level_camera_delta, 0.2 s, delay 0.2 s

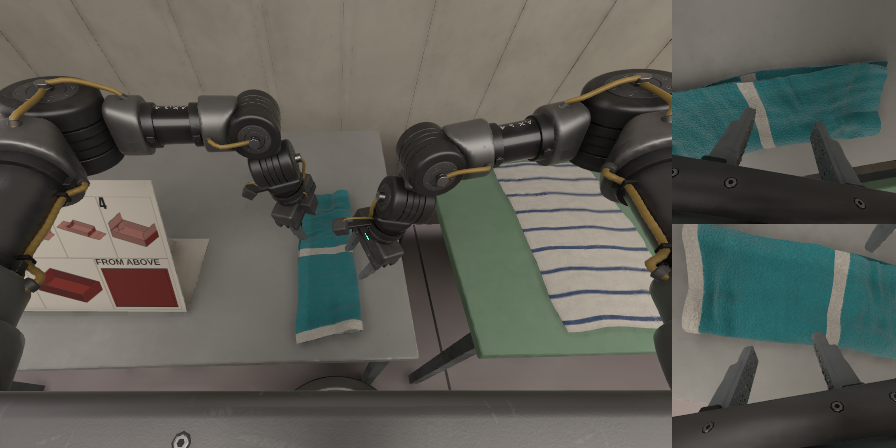R 46 551 292, -30 95 0, -40 -12 91, 58. L -68 551 389, 18 98 10, 31 -15 94, 58. Base. Head 0 55. Camera 1441, 0 82 57, 100 0 0

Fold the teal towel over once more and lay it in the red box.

R485514528491529493507 L495514466486467494507 B500500500
